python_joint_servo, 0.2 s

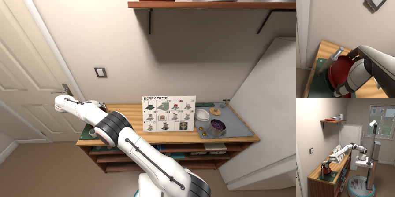R joints -54 57 49 -64 87 69, 615 535 112, 0 -1 -100, 87 -49 0, 136, tips 22 -13 175, 30 151 175, 6 152 176, -18 146 174, -39 145 147. Torso joints 519. Base. Camera 26 152 774, 75 -7 -65, -9 -100 0
arm.servo_j([-0.936, 0.991, 0.860, -1.121, 1.526, 1.197])
arm.gripper.move(0.136)
arm.move_thumb(0.022, -0.013, 0.175)
arm.move_index(0.030, 0.151, 0.175)
arm.move_middle(0.006, 0.152, 0.176)
arm.move_ring(-0.018, 0.146, 0.174)
arm.move_little(-0.039, 0.145, 0.147)
torso.move(0.519)
base.move(0.000, 0.000, 0.000)

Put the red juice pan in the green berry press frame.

arm.servo_j([-0.934, 1.013, 0.827, -1.121, 1.560, 1.176])
arm.gripper.move(0.128)
arm.move_thumb(0.021, 0.023, 0.178)
arm.move_index(0.026, 0.117, 0.181)
arm.move_middle(0.008, 0.138, 0.177)
arm.move_ring(-0.017, 0.143, 0.174)
arm.move_little(-0.040, 0.147, 0.146)
